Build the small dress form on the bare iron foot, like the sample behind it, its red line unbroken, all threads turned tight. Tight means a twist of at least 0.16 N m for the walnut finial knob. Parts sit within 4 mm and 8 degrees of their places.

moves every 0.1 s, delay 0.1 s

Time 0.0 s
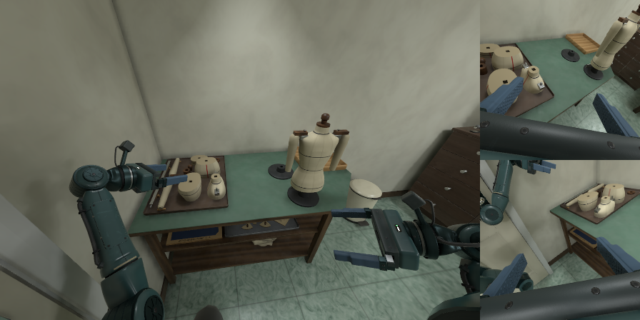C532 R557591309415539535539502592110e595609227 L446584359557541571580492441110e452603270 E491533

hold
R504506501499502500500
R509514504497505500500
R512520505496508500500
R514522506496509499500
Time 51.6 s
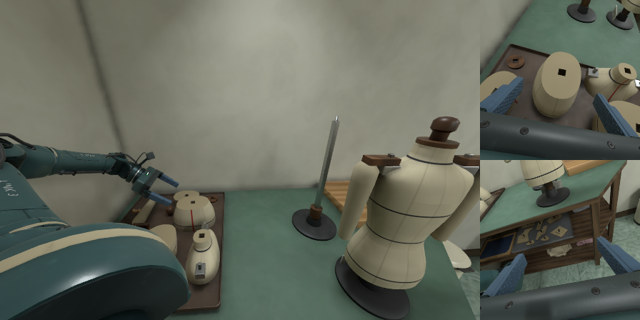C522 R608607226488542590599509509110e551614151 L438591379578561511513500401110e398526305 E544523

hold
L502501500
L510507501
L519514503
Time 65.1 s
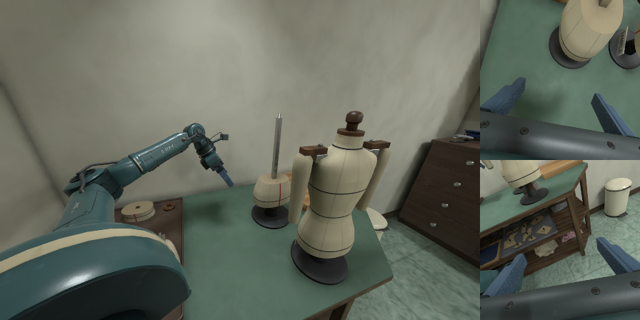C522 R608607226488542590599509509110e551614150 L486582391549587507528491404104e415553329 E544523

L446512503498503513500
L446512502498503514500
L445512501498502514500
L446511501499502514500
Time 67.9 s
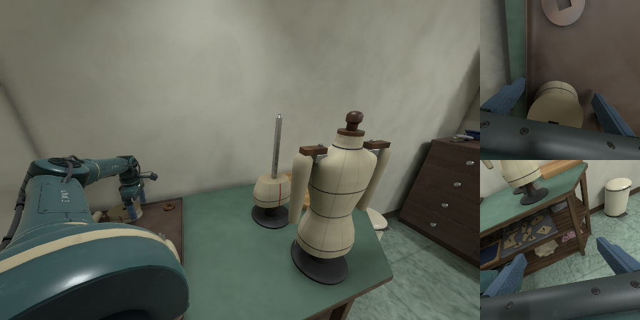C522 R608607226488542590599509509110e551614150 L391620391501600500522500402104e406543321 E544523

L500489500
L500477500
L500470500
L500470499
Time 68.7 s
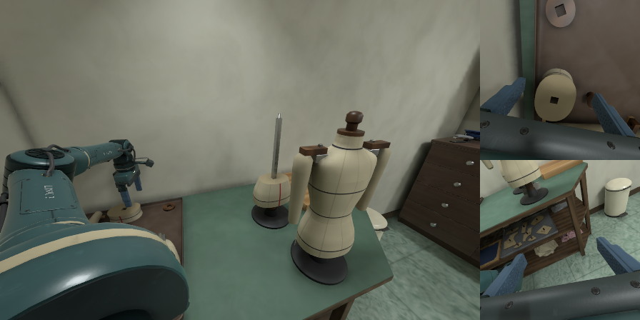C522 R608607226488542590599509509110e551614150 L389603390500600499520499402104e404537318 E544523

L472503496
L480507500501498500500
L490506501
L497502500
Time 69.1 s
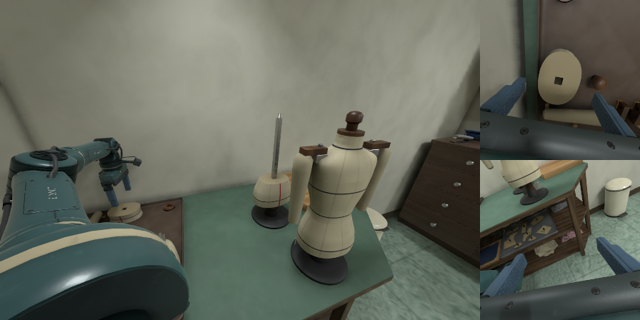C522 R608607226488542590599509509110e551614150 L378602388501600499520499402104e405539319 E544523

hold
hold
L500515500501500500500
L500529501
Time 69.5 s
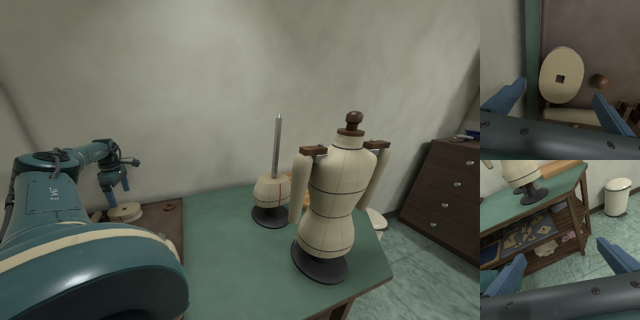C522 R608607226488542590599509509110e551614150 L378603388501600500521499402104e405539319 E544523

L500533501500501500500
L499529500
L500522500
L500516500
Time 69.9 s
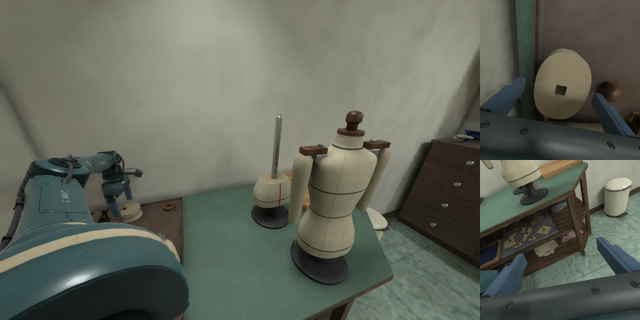C522 R608607226488542590599509509110e551614150 L377616388501600500520500402104e406544321 E544523

L500509500
hold
hold
L500500500500500500460
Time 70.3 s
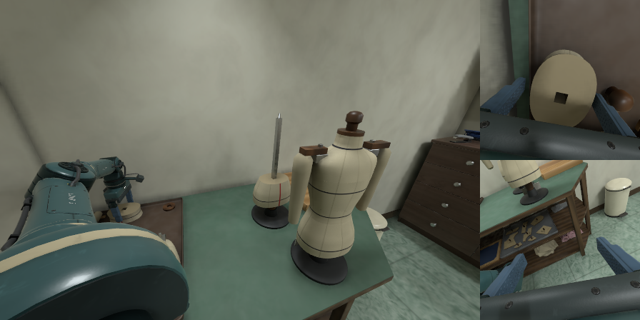C522 R608607226488542590599509509110e551614150 L377621388501600500520500402104e407546322 E544523

L500500500500500500460
L500500500500500500460
L500500500500500500460
L500499500500500500460
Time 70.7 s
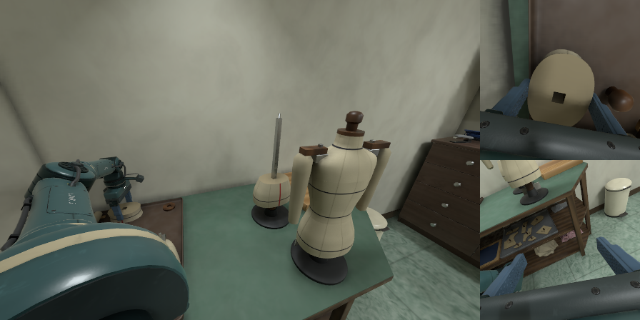C522 R608607226488542590599509509110e551614150 L377621388501600500520500402086e407546322 E544523

L500499500500500500490
L500500500500500500490
L500500500500500500490
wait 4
L500489500
L500480500500499500500
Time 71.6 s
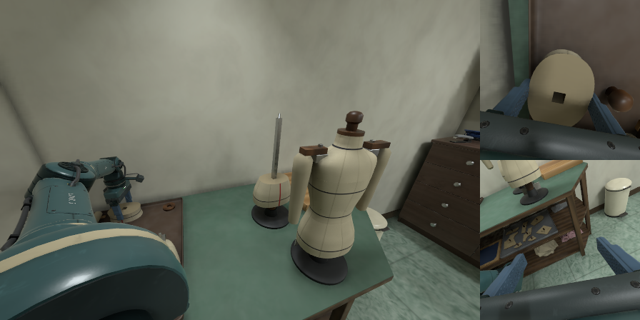C522 R608607226488542590599509509110e551614150 L378620388501600500520500402085e407546322 E544523

L500483498500493500500
L499492497500486500500
L499497496500483500500
L499499495500482500500
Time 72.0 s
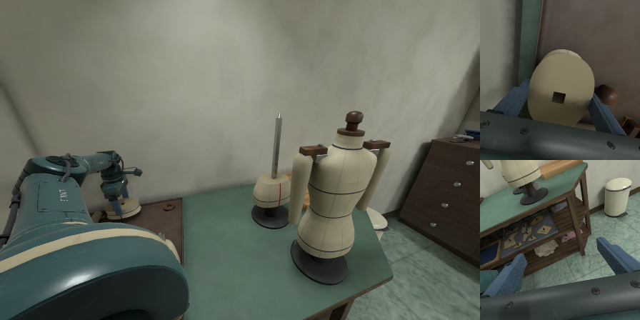C522 R608607226488542590599509509110e551614150 L377614388501600500534500406085e406542320 E544523

L499500495500482500500
L499500495500482499500
L499500495500482500500
L499499496500482500500
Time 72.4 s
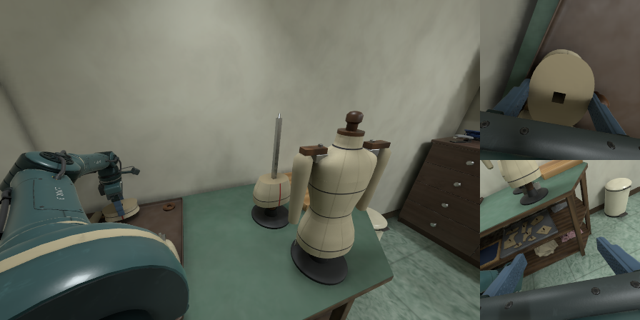C522 R608607226488542590599509509110e551614150 L377614385501600500559500419085e404539319 E544523

L499499496500483500500
L499502496500485500500
L499507497500490500500
L500512498500495500500
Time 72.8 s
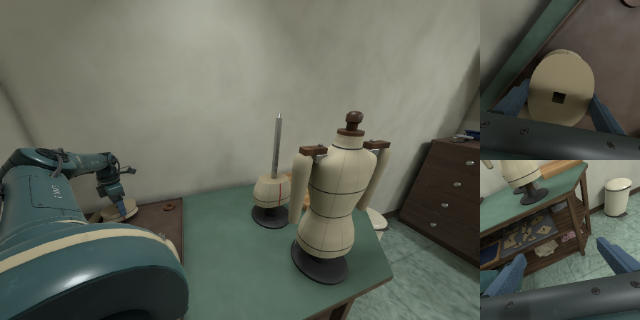C522 R608607226488542590599509509110e551614150 L376615384501600500577500436085e404537317 E544523

L500514500
L500512500
L500507500
L500502500
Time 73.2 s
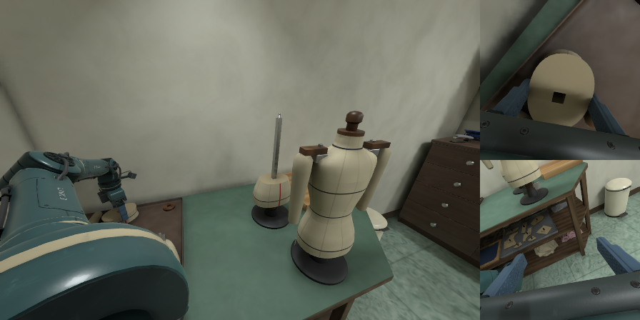C522 R608607226488542590599509509110e551614150 L376620383501600500579499438085e404539318 E544523

hold
hold
L500500500500500500519
hold
hold
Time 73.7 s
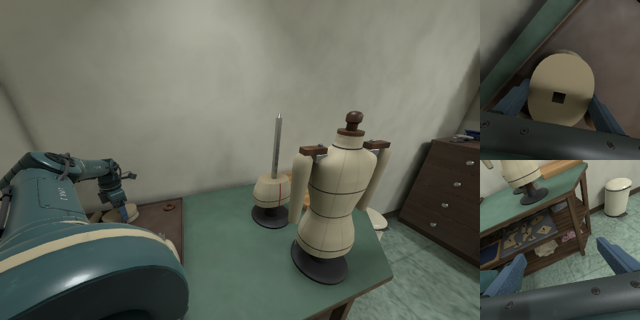C522 R608607226488542590599509509110e551614150 L376620383501600500578500438089e404539318 E544523

hold
hold
hold
L500489500
L500477500
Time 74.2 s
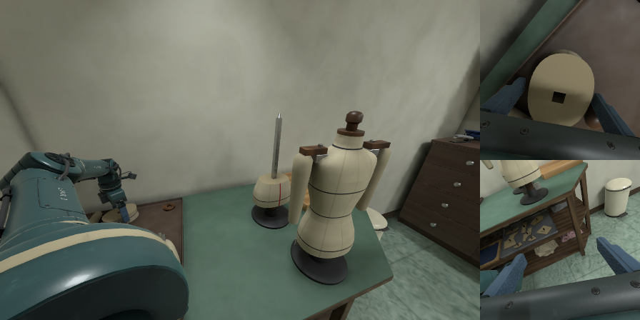C522 R608607226488542590599509509110e551614150 L376620383501600500578500438104e404539318 E544523

L500470499e494489492
L499471498
L495479494
L492488490
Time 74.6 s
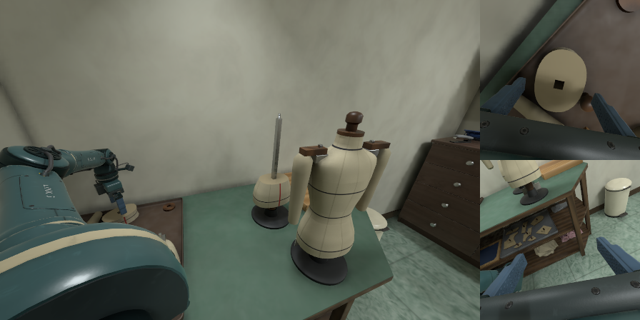C522 R608607226488542590599509509110e551614150 L376609383501600500578500438104e402535315 E544523

L495495493
hold
L500500500
hold
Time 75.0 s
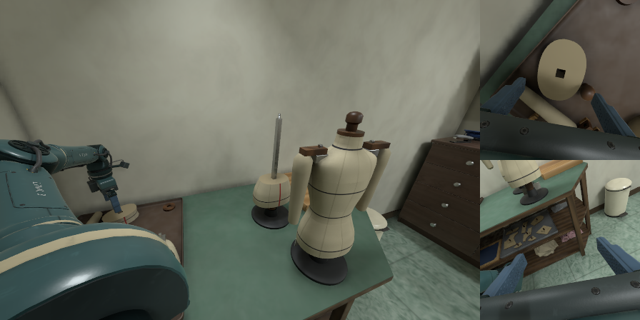C522 R608607226488542590599509509110e551614150 L374606380501600500578500438104e401532313 E544523

L500499500
R500496500e500496500 L500495500e500495500
R500489500e500489500 L500489500e500488500
R500481500e500482500 L500482500e500482500
R500476500e502479499 L500476500e500478499
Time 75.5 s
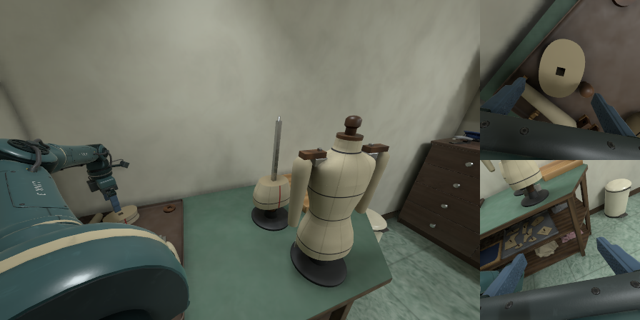C522 R608607226488542590599509509110e551615150 L374605380501600500578500438104e401532313 E544523

R500475500e502479499 L500475500e500478499
R500477500e501480500 L500477500e500479499
R500480500e500480500 L500481500e500480500
R500481500e499480500 L499481500e500480500
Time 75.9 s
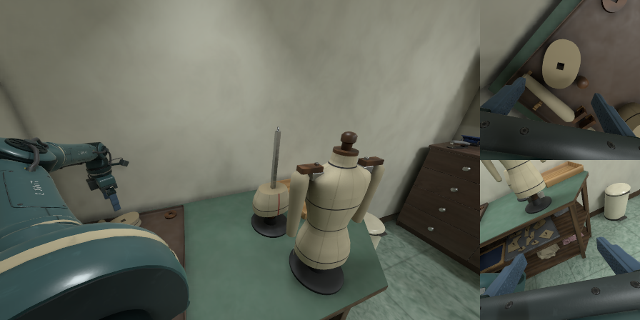C522 R608605226488542590599509509110e552615150 L374604380501600500578500438104e401532312 E544523

R500480500e499480500 L500480500e500480500
R500480500e500480500 L500480500e500480500
R500482500e499480500 L500482500e500481500
R500487500e496481501 L500488500e500483501
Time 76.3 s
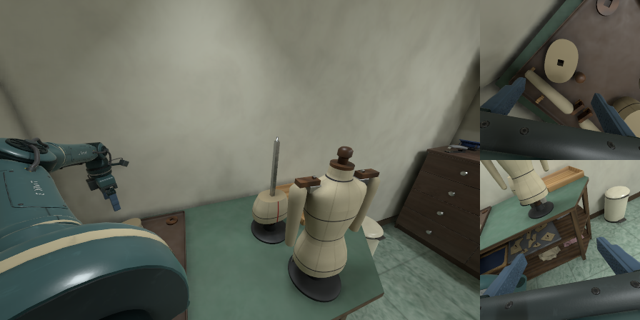C522 R608605226488542590599509509110e552615150 L374604380501600500578500438104e401532312 E544523

L500495500
hold
hold
hold
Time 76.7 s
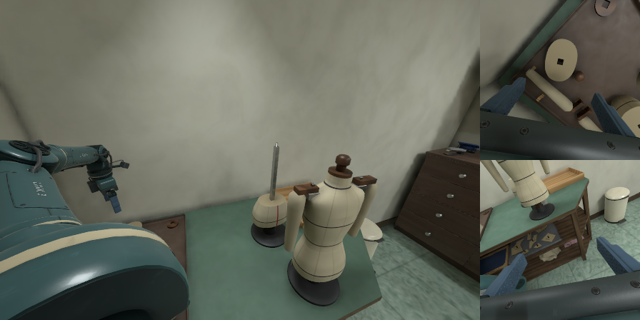C522 R608607226488542590599509509110e551614150 L374606380501600500578499438104e401532313 E544523

hold
R500500500 L500500500
R500504500e500504500 L500504500e500503500
R500511500e500511500 L500511500e500511500
R500518500e500518500 L500519500e500518500
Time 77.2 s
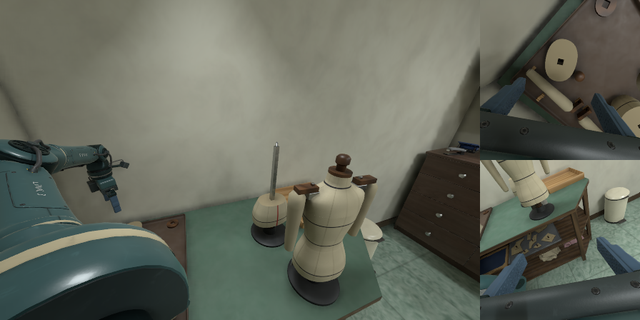C522 R608607226488542590599509509110e551614151 L374606380501600500578500438104e401532313 E544523

R500524500e498521500 L500524500e500522500
R500525500e498521500 L500525500e500522500
R500523500e499520500 L500523500e500521500
R500520500e500520500 L500520500e500520500
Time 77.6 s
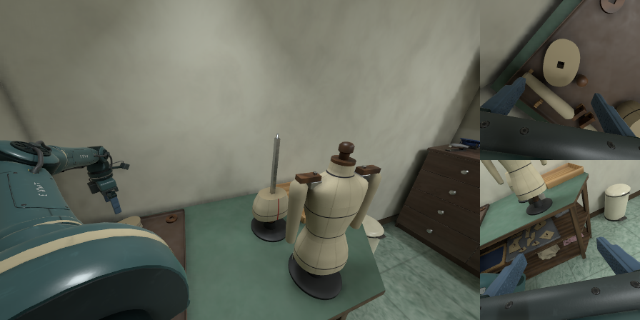C522 R608609226488542590599509509110e550614151 L374607380501600500578500438104e401532313 E544523

R500519500e501520500 L500518500e500519500
R500519500e501520500 L500519500e500519500
R500519500e501520500 L500519500e500520499
R500517500e502520500 L500517500e500519499
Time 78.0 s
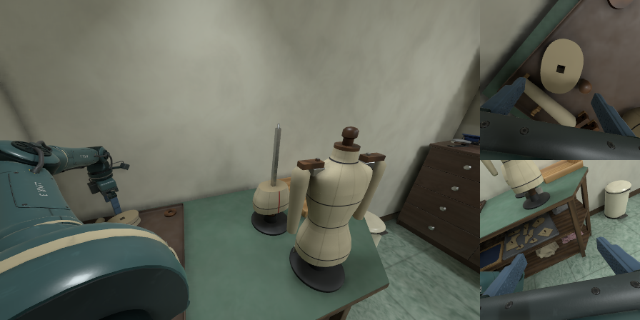C522 R608609226488542590599509509110e550614151 L374607380501600500578500438104e401532313 E544523

R500511500e503518500 L500511500e500515498
L500504500
hold
hold
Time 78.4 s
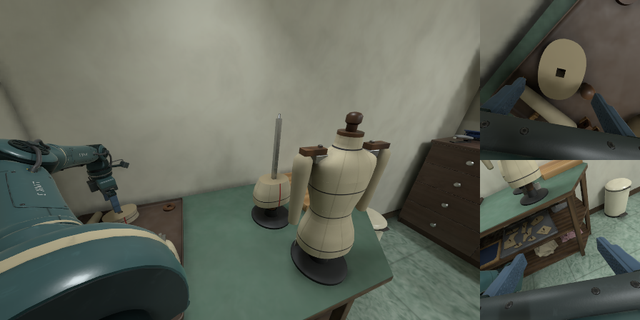C522 R608607226488542590599509509110e551614151 L374605380501600500578500438104e401531313 E544523

hold
hold
L502496504500499499500
L505492507
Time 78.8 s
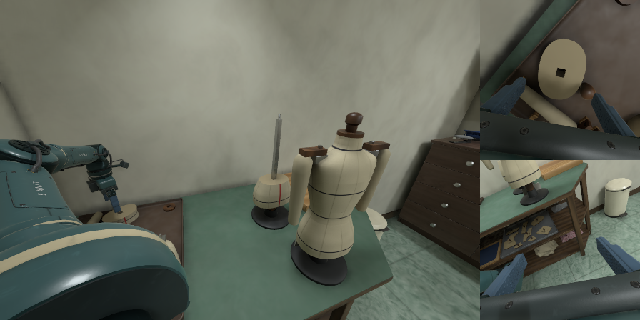C522 R608607226488542590599509509110e551614151 L374606380501600500578500438104e401532313 E544523

L506495507
L505500506
hold
L501500501
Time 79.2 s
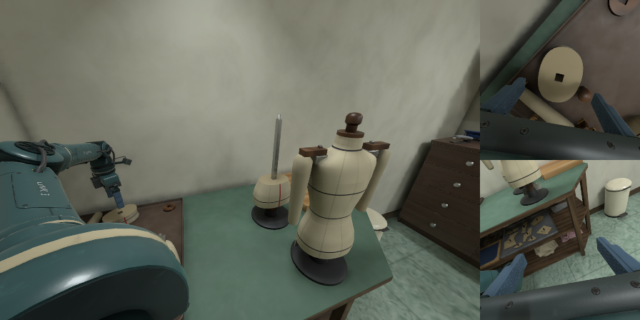C522 R608607226488542590599509509110e551614151 L376604383502600500579499439104e402533315 E544523

hold
hold
L498515501500501501500
L497529501
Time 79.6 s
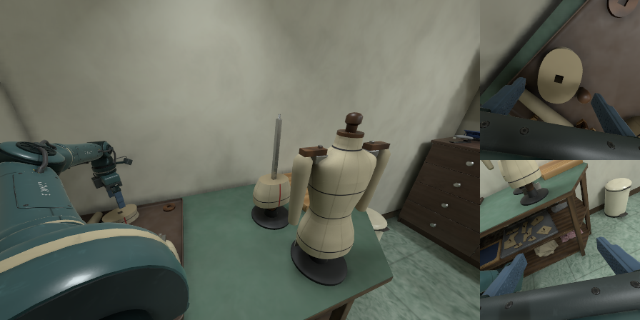C522 R608607226488542590599509509110e551614151 L376604383501600500579499439104e402533315 E544523

L499533501
L500529501
L500523500
L500517500
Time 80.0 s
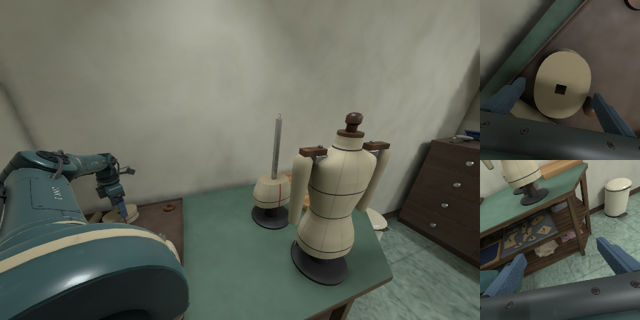C522 R608607226488542590599509509110e551614151 L376617384501600500578499438104e404539318 E544523

L500508500
hold
hold
hold
hold
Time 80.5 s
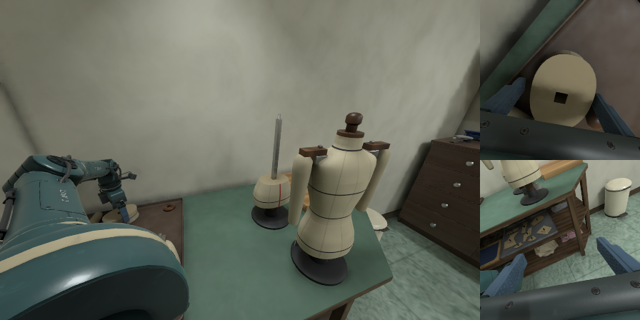C522 R608607226488542590599509509110e551614151 L376621384501600500578500438104e404541319 E544523

L500500500500500500460
L500500500500500500460
L500500500500500500460
L500500500500500500460
L500500500500500500490
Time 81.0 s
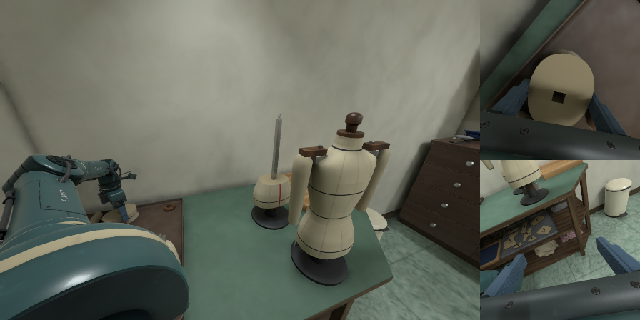C522 R608607226488542590599509509110e551614151 L376621384501600500578500438086e404541319 E544523

L500500500500500500490
L500500500500500500490
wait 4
L500491500
L500481500
L500477500
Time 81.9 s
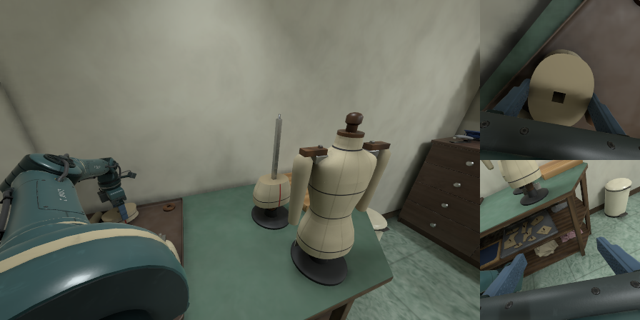C522 R608607226488542590599509509110e551614150 L376618384501600500578500438085e404540318 E544523

L502478500
L510482498
L520487497
L531493496
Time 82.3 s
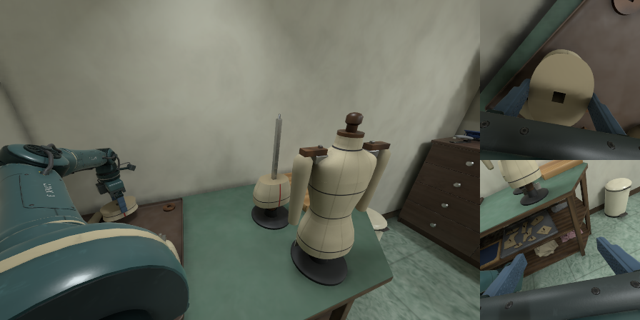C522 R608607226488542590599509509110e551614151 L379610383500600500578500438085e403535316 E544523

L537498495
L540500495
L539501495
L534503496
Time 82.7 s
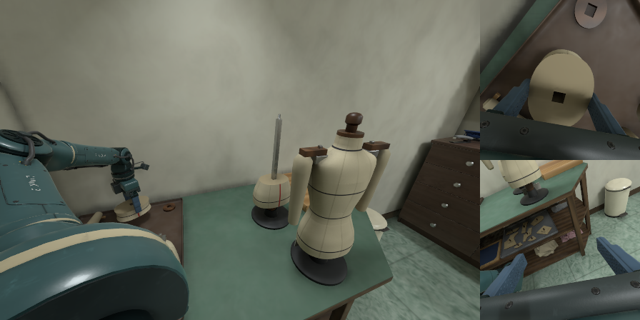C522 R608607226488542590599509509110e551614151 L395609381500600500578500438085e402527312 E544523

L527506497
L516510498
L505512499
L501512500
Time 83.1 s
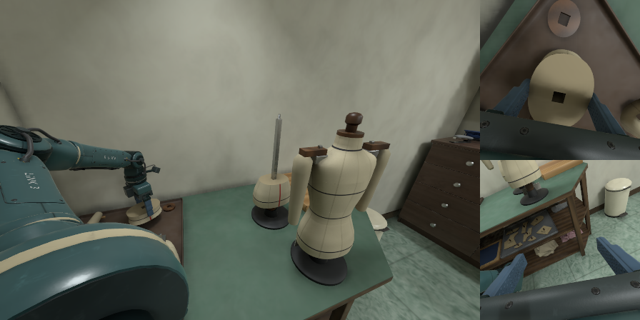C522 R608607226488542590599509509110e551614151 L405612380500600500578500438085e402525312 E544523

L500512500
L499512500
L499512500
L500512500
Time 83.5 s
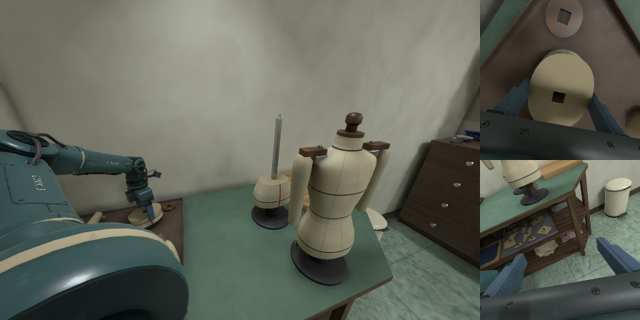C522 R608607226488542590599509509110e551614151 L405617380501600500579499438085e403528313 E544523

L500511500
L500506500
hold
hold
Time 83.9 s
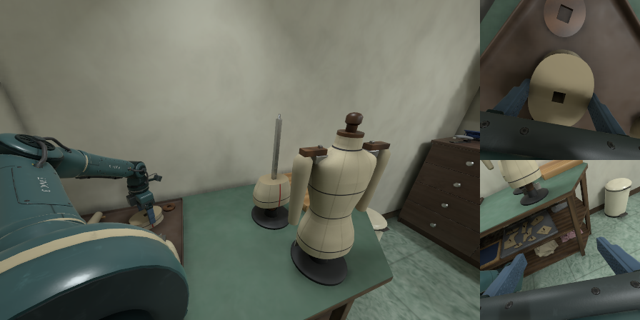C522 R608607226488542590599509509110e551614151 L405621380501600500579499438085e403529314 E544523

L500501500500500500519
hold
L500500500
hold
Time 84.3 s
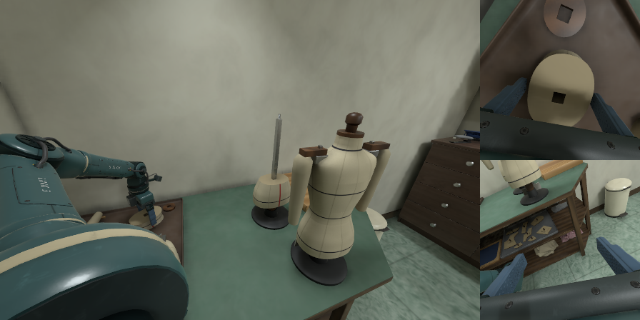C522 R608607226488542590599509509110e551614151 L405621380501600500579499438104e403530314 E544523

hold
hold
L500501501504500497500
L500501501509500494500
L501501501511501491500
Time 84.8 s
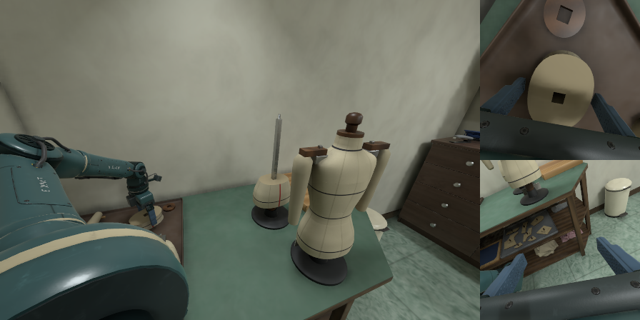C522 R608607226488542590599509509110e551614150 L405621380502600502579500438104e403529314 E544523

L501500501513501489500
L500501502513500489500
L500500501513500489500e486506480
L500500501514500489500
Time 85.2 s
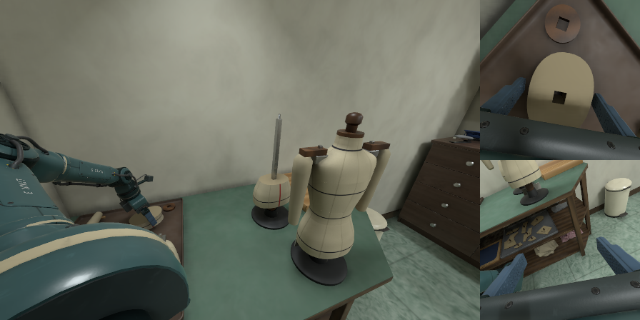C522 R608607226488542590599509509110e551614151 L405622381517596521578500438104e399527307 E544523

L500500501514500489500
L500500501513500489500
L500500501513500489500
L499499500512500490500
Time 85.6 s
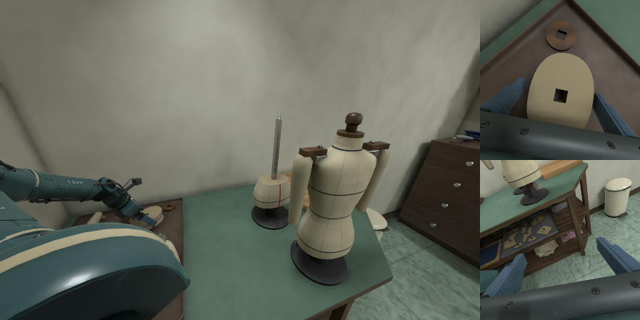C522 R608607226488542590599509509110e551614151 L405622381533585541578500438104e392532297 E544523

L499499500511500491500
L500499501509500493500
L500500501506500495500
L500500500503500497500
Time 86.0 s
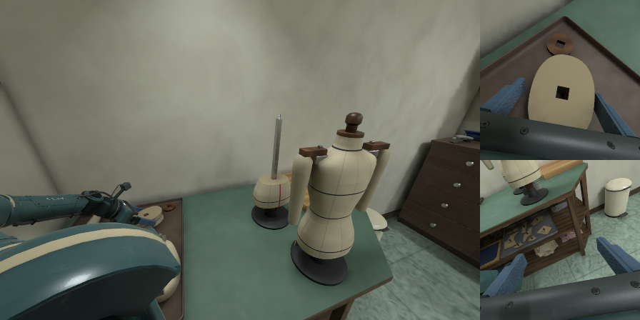C522 R608607226488542590599509509110e551614151 L405621382543572554578500438104e388542288 E544523

hold
hold
hold
L500500500500500500460
L500500500500500500460
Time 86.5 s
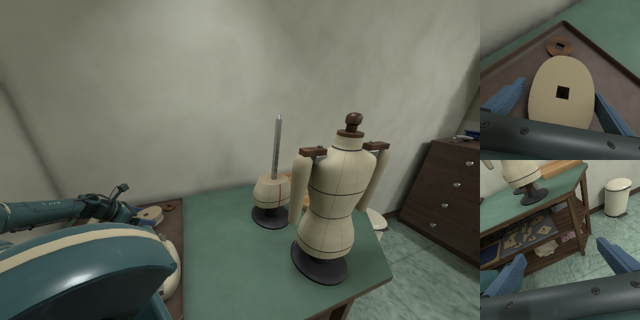C522 R608607226488542590599509509110e551614151 L405621382545569556578499438104e387544287 E544523

L500500500500500500460
L500500500500500500460
L500500500500500500490
L500500500500500500490
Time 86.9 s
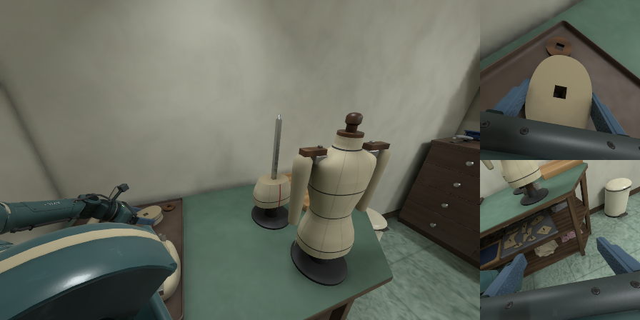C522 R608607226488542590599509509110e551614151 L405621382545569556578499438085e387544287 E544523

L500500500500500500490
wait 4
L501488500
L503476501500501500500
L514473507500507500500
L527475514500513500500
